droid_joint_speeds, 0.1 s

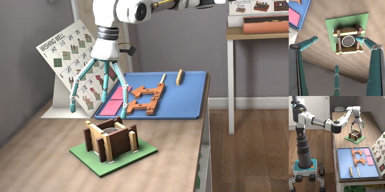R joints 87 32 -85 98 78 -80 -32, 674 -55 924, 20 15 -97, -15 98 12, 148, tips 0 -80 200, 70 40 200, -70 40 200. Torso joints 331. Base. Camera 315 948 1383, 20 -90 -38, -98 -18 -10

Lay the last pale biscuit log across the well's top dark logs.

[-0.06, 0.52, 0.02, 0.35, -0.06, 0.02, 0.17, 0.15, 0.000, 0.001, -0.011, 0.000, 0.000, 0.000, 0.000, 0.000, 0.000, -0.001, 0.000, 0.000, 0.00]
